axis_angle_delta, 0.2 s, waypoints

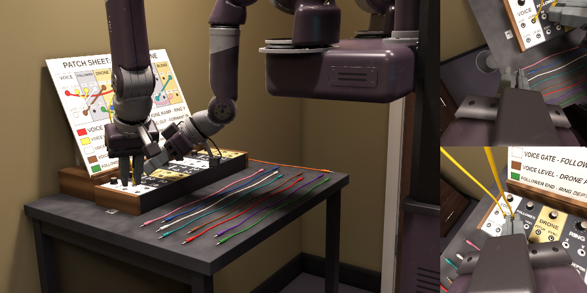R 488 128 82, 65 46 -60, 58 -82 0, 6. L 397 271 110, 35 -22 -91, -53 -85 0, 15. Base. Camera -342 953 409, 58 -78 -24, -80 -59 -3

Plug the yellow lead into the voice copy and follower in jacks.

right position: 0.1 -0.1 -0.8; gripper: 0.0
left position: 0.0 0.0 0.0
base: 0.0 0.0 0.0
